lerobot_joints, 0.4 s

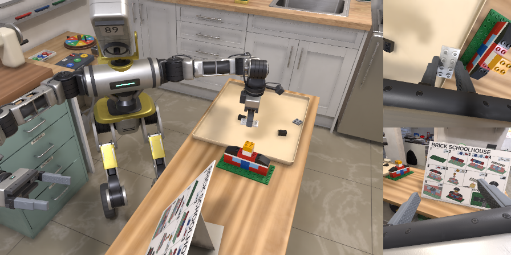R joints 93 46 -84 48 -12 66 -100, 640 -246 212, 40 91 -7, 87 -36 33, 110. L joints 105 69 -79 92 -84 115 82, 415 403 129, -1 0 -100, 84 -54 0, 31. Torso joints 228. Base. Camera 1235 -91 818, -75 25 -61, 31 95 1
{"right_j1.pos": 92.7, "right_j2.pos": 46.3, "right_j3.pos": -84.3, "right_j4.pos": 47.9, "right_j5.pos": -11.6, "right_j6.pos": 65.7, "right_j7.pos": -99.7, "right_grip.pos": 100, "left_j1.pos": 104.5, "left_j2.pos": 69.1, "left_j3.pos": -79.0, "left_j4.pos": 91.7, "left_j5.pos": -83.5, "left_j6.pos": 114.6, "left_j7.pos": 81.8, "left_grip.pos": 28, "t1.pos": 228.4, "forward.pos": 0.0, "left.pos": 0.0, "turn_left.pos": 0.0}

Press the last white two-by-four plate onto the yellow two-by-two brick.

{"right_j1.pos": 92.7, "right_j2.pos": 46.2, "right_j3.pos": -84.3, "right_j4.pos": 47.9, "right_j5.pos": -11.5, "right_j6.pos": 65.7, "right_j7.pos": -99.7, "right_grip.pos": 100, "left_j1.pos": 110.2, "left_j2.pos": 50.5, "left_j3.pos": -90.2, "left_j4.pos": 70.4, "left_j5.pos": -83.0, "left_j6.pos": 108.7, "left_j7.pos": 67.8, "left_grip.pos": 0, "t1.pos": 229.3, "forward.pos": -0.3, "left.pos": 0.0, "turn_left.pos": 0.0}
